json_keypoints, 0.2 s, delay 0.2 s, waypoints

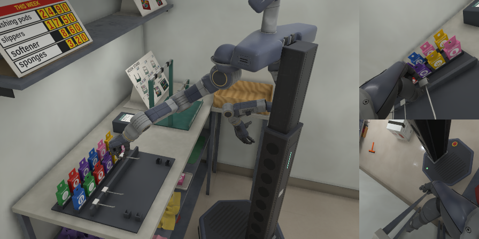R 147 -228 -21, -10 -90 -43, -49 42 -76, 96, tips 15 -12 123, 21 106 124, 4 106 125, -13 107 122, -28 104 102. L 366 555 122, 0 1 -100, -90 -43 0, 5, tips 15 -32 124, 16 -60 126, 6 -45 63, -10 -42 56, -22 -42 51. Base. Camera -536 1167 944, 58 -64 -51, -74 -68 1
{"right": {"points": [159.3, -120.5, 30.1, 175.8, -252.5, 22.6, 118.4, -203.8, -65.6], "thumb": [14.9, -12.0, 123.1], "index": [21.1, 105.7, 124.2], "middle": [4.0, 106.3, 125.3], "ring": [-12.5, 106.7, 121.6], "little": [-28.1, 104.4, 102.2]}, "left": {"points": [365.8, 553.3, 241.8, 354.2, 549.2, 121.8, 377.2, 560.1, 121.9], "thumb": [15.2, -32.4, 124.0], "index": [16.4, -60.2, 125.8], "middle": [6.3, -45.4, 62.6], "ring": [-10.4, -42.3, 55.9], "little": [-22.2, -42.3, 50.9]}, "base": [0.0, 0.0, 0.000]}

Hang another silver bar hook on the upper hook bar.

{"right": {"points": [159.6, -121.4, 29.8, 175.7, -253.5, 22.2, 118.7, -204.5, -66.1]}, "left": {"points": [398.9, 467.5, 279.4, 389.5, 463.8, 159.4, 407.6, 472.3, 159.4], "thumb": [17.2, -52.0, 117.1], "index": [19.3, -39.5, 117.8], "middle": [6.2, -44.6, 63.1], "ring": [-9.7, -41.8, 56.5], "little": [-21.8, -42.3, 50.7]}, "base": [-0.3, -0.1, 0.000]}
